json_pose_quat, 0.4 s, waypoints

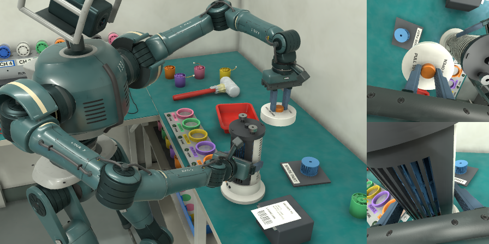R 440 235 124, 2 94 -35, 100 -2 0, 93. L 486 359 267, 0 0 -100, -66 -75 0, 29. Base. Camera 851 -704 871, -48 71 -52, 83 55 -2
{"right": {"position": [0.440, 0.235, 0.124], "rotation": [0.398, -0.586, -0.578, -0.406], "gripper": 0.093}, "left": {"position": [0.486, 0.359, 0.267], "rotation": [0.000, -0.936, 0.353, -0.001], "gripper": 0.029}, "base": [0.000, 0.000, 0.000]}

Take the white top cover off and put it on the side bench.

{"right": {"gripper": 0.053}, "left": {"position": [0.416, 0.374, 0.132], "rotation": [0.000, -0.936, 0.353, 0.001], "gripper": 0.000}}
